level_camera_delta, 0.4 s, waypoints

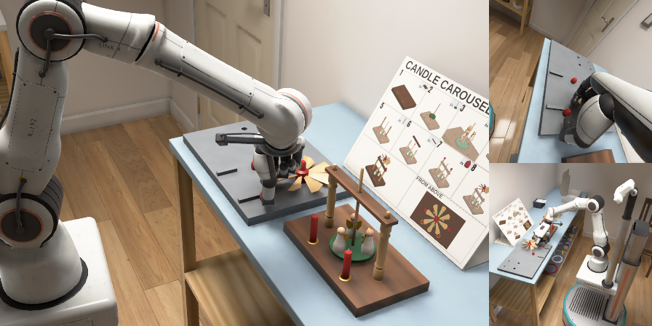R 51 751 1083, 0 100 0, -1 0 100, 20, tips 24 37 155, 24 95 156, 9 62 105, -14 57 94, -30 55 84. Base. Camera 1609, 0 53 85, 100 0 0

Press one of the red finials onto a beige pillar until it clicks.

R500510500500500500500t499499500i500500500m500500500r500500500l500500499 B500500500
